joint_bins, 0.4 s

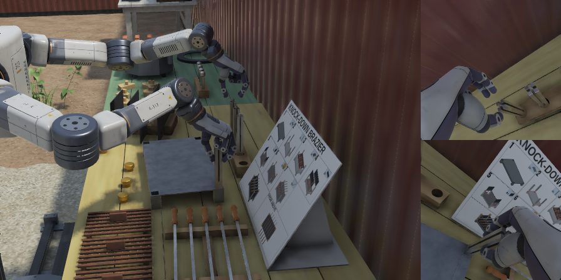R joints 75 42 -76 91 49 -70 53, 668 -201 139, 2 0 -100, 100 -2 2, 15, tips 16 32 124, 23 61 126, 7 62 125, -10 43 56, -22 42 51. L joints 78 19 -57 57 43 -76 33, 770 166 201, -1 1 -100, -100 -4 0, 36, tips 15 -21 125, 24 -72 126, 6 -72 125, -10 -40 66, -21 -39 59. Torso joints 652. Base. Camera 501 -1454 732, 11 91 -39, 99 -12 -2

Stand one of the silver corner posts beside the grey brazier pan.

124 128 127 128 125 131 130 1 128 128 128 128 128 128 128 128 128 128 128 128 128 128 128 128 128 128 128 128 128 128 96 128 128 128 128 128 128 128 128 128 128 128 128 128 128 128 128 128 128 128
